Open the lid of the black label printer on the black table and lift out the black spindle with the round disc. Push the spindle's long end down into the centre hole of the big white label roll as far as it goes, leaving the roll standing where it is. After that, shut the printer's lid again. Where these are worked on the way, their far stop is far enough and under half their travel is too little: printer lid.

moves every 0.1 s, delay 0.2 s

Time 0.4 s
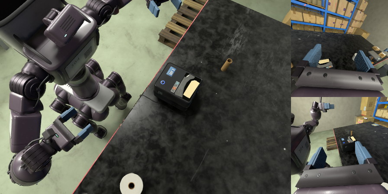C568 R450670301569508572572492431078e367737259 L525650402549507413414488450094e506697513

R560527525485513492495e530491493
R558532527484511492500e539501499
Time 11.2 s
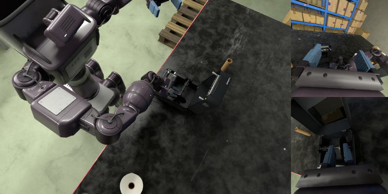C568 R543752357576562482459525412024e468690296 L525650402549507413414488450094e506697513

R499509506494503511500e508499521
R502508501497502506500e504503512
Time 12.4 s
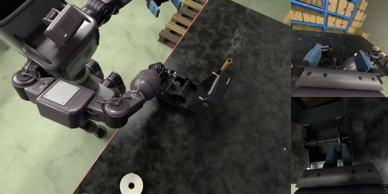C568 R542759360555577467448500414016e474689309 L526650402549507413414488450094e506697513

R507509496
R505507497500500500485
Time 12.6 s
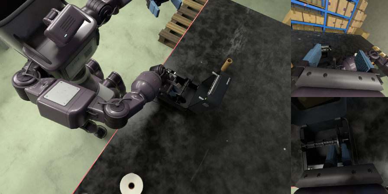C568 R544762359555577467449500414016e474691309 L525650402549507413414488450094e506697513

hold
hold
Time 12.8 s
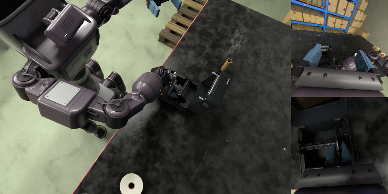C568 R545764358555577467449500414016e474693309 L525650402549507413414488450094e506697513

hold
R502502500
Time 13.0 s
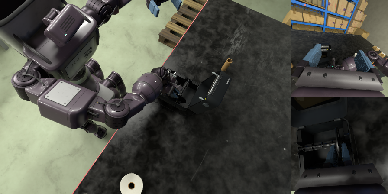C568 R545764358555577467449500414016e474693310 L525650403549507413414488450094e506697513

hold
R501501500
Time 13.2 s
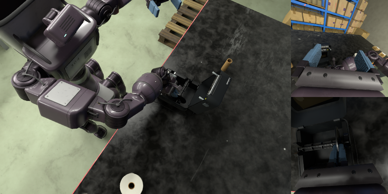C568 R545764357555577466448499414003e474693310 L525650402549507413414488450094e506697513

R501495500
R501486500
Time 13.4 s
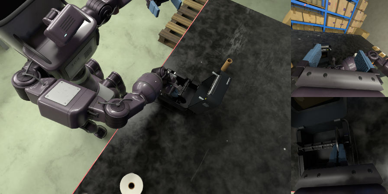C568 R546764357555577466449499414003e474693310 L525650403549507413414488450094e506697513

R500472499
R500461498500499499500
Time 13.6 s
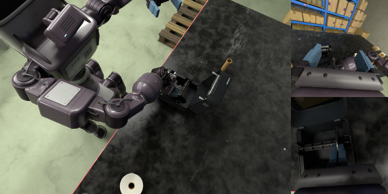C568 R546764358555577467449499414003e474693310 L525650402549507413414488450094e506697513

R500454493498496499500
R499455483495491498500e491464479
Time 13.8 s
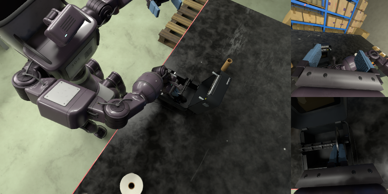C568 R546759357555577467449500414003e474690309 L526650402549507413414488450094e506697513

R496464465491483496500e483464464
R491477449488477495500
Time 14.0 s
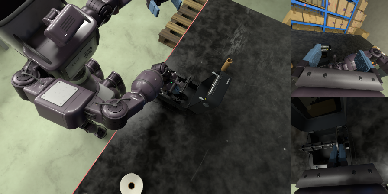C568 R546750357556576468450499413003e473684306 L525650403549507413414488450094e506697513

R487488439485475494500
R484492437483476493500
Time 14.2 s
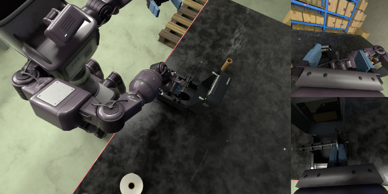C568 R545742351561573469460495409003e470676300 L526650403549507413414488450094e506697513

R480494438482478492500
R477494438482479491500
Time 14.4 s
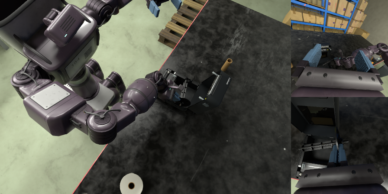C568 R542739339569568474476487404003e463672289 L525650402549507413414488450094e506697513

R474495438482481490500
R473494439481483490500
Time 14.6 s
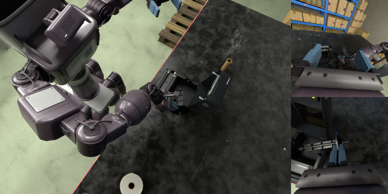C568 R539738326576561477490476403003e455668278 L525650403549507413414488450094e506697513

R471492441480485489500
R469490442480487489500
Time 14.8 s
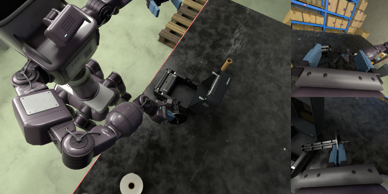C568 R532737311584551482504462408003e440667265 L525650402549507413414488450094e506697513

R466489442480489489500e441498470
R464487443479490490500
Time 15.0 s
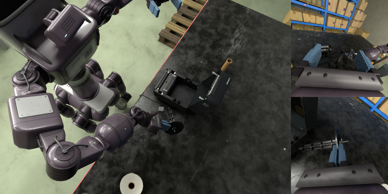C568 R528735302588545484509452413003e434666261 L525650402549507413414488450094e506697513

R462486446478491490500
R461485447477493490500
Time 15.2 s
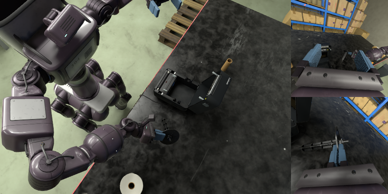C568 R521733291592536486512440421003e422666254 L525650402549507413414488450094e506697513

R460485447477494490500
R458483449477495491500
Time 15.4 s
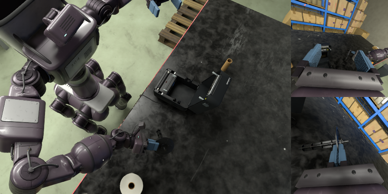C568 R513730280595528487512428432003e410666250 L525650403549507413414488450094e506697514

R456482451476497492500e440497497
R456483454475498493500e444496501
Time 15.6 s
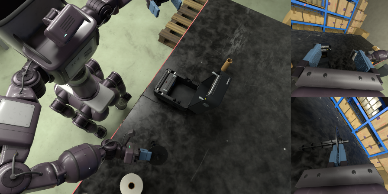C568 R505727269597520488510417445003e397667247 L526650402549507413414488450094e506697514

R460487459476499495500e453496504
R464491464478500496500
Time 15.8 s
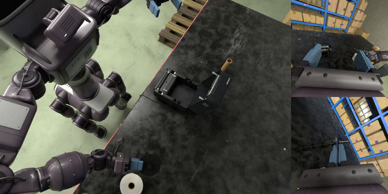C568 R496724260599512488506409459003e384666246 L525650402549507413414488450094e506697513

R470496472481500497500
R476504480485499498500
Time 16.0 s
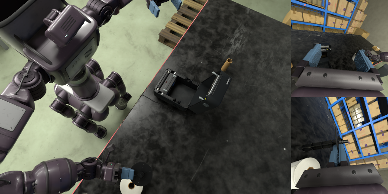C568 R486720250599505487502402479003e370665248 L526650402549507413414488450094e506697513

R486508487490499499500
R493509494494499500500
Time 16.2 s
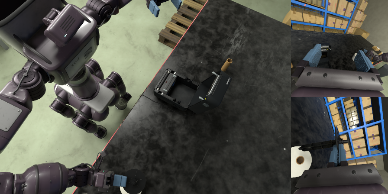C568 R480720245599502487501400492003e366666248 L525650403549507413414488450094e506697513

R497506499497500500500
R500503500
